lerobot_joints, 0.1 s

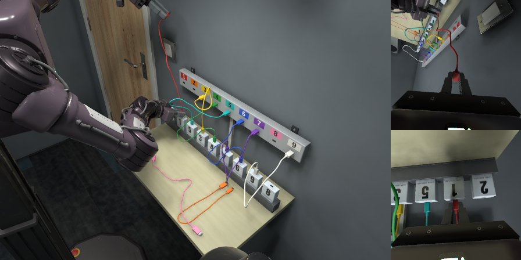R joints 40 3 -96 71 36 -54 -125, 541 138 114, 84 18 -51, -21 98 0, 11. L joints 63 75 -34 116 -71 4 87, 540 252 488, 61 -45 -66, 65 75 10, 15. Torso joints 947. Base. Camera 174 -732 796, 35 69 -63, 89 -45 0
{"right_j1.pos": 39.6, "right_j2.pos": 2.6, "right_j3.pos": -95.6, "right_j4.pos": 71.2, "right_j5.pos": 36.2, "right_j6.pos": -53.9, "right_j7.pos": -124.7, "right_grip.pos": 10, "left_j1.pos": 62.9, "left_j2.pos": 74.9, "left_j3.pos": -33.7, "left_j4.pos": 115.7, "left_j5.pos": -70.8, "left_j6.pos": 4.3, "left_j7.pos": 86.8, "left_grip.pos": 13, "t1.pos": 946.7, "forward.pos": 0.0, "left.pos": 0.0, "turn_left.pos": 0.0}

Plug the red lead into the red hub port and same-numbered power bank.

{"right_j1.pos": 39.3, "right_j2.pos": 2.5, "right_j3.pos": -95.0, "right_j4.pos": 71.0, "right_j5.pos": 35.2, "right_j6.pos": -54.0, "right_j7.pos": -124.5, "right_grip.pos": 22, "left_j1.pos": 62.9, "left_j2.pos": 74.8, "left_j3.pos": -33.8, "left_j4.pos": 115.6, "left_j5.pos": -70.9, "left_j6.pos": 4.3, "left_j7.pos": 86.7, "left_grip.pos": 0, "t1.pos": 946.7, "forward.pos": 0.0, "left.pos": -0.1, "turn_left.pos": 0.0}
